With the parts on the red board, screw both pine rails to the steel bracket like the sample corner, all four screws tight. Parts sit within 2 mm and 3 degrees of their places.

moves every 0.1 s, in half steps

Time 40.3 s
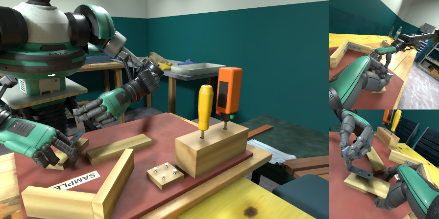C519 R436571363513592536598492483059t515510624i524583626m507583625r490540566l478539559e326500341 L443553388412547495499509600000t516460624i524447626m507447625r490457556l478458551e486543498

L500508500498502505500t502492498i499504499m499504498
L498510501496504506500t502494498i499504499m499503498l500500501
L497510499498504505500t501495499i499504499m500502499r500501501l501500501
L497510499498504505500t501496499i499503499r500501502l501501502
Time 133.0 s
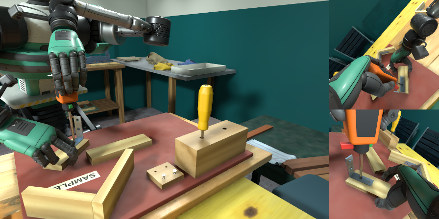C519 R436571363513592536598492483058t515510624i524583626m507583625r490540566l478539559e326500341 L439530379499600501465498594033t527475624i519424625m503429625r489434620l472429609e494498457

hold
L501506502t497459481r500502500
L501512502
L498518501
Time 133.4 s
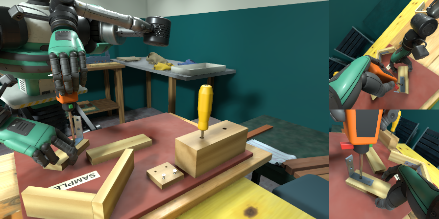C519 R435570363514592536598492483058t515510624i524583626m507583625r490540566l478539559e326500341 L439531379499600501465499594033t527475624i519424625m503429625r489434621l472429609e494499457

L498522501r500501500
L500526500t495459480m501512496r499500500
L501528502
L503530501
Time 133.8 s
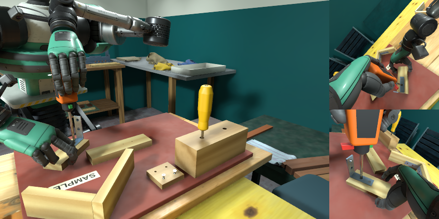C519 R435570363514592536598492483058t515510624i524583626m507583625r490540566l478539559e326500341 L438531379500600500465500594033t526475624i519424625m503429625r488433621l472429609e494499457

L503530501
hold
L503530501
hold
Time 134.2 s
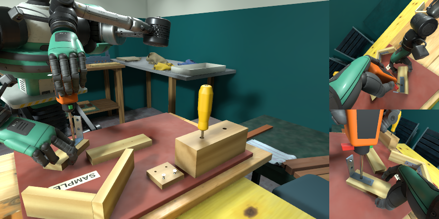C519 R435570363514592536598492483058t515510624i524583626m507583625r490540566l478539559e326500341 L438531379499600500465500594033t527475623i519424625m503429625r488433621l472429609e494499457

L501530502
L501530502
L503530501
L503530501
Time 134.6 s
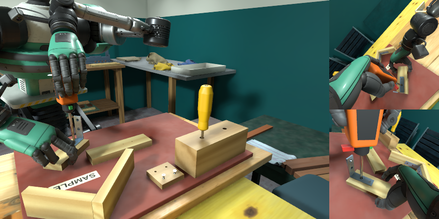C519 R435570363514592536598492483058t515510624i524583626m507583625r490540566l478539559e326500341 L438532379499600500465500594033t527475623i519424625m503429625r488433621l472429609e494499457

hold
L503530501
hold
L501530502
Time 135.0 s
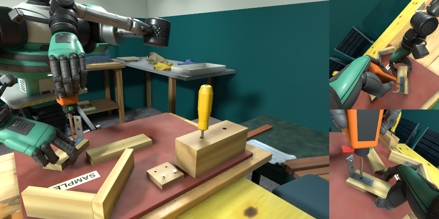C519 R435570363514592536598492483058t515510624i524583626m507583625r490540566l478539559e326500341 L438532379499600500464500593033t527475623i519424625m503429625r488433621l472429609e494500457

hold
L501530502
L503530501
L503530501
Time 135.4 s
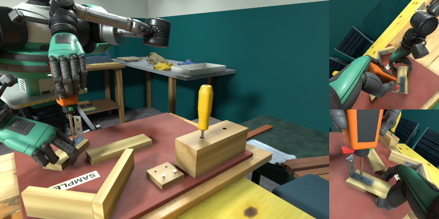C519 R435570363514592536598492483058t515510624i524583626m507583625r490540566l478539559e326500341 L438532379499600500464500593033t527475623i519424625m503429625r488433621l472429609e494500457

hold
L503530501
L501530502
L501530502
